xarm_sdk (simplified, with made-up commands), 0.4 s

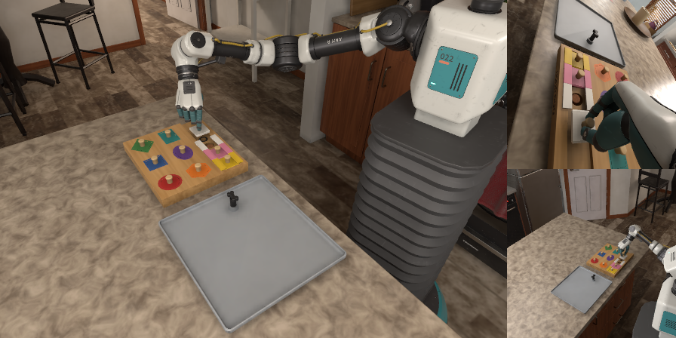R 433 -549 64, 1 2 -100, 60 80 2, 3, tips 15 33 124, 16 57 125, 6 45 63, -10 43 56, -22 42 51. Base. Camera 961 235 662, -53 -55 -64, -71 70 -1
arm.set_servo_cartesian([433.3, -548.5, 63.7, 179.1, -0.4, 142.9])
arm.set_gripper_position(29)
arm.move_thumb(15.0, 32.6, 123.9)
arm.move_index(16.1, 56.7, 124.9)
arm.move_middle(6.4, 45.1, 62.6)
arm.move_ring(-10.2, 43.1, 55.8)
arm.move_little(-22.1, 42.2, 50.6)
base.move(0.0, 0.0, 0.0)

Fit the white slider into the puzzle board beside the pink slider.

arm.set_servo_cartesian([433.3, -549.2, 59.3, 179.2, -0.4, 142.4])
arm.set_gripper_position(0)
arm.move_thumb(16.0, 43.0, 120.8)
arm.move_index(17.7, 46.6, 121.1)
arm.move_middle(6.4, 45.1, 62.5)
arm.move_ring(-10.5, 42.6, 56.1)
arm.move_little(-21.7, 42.2, 50.5)
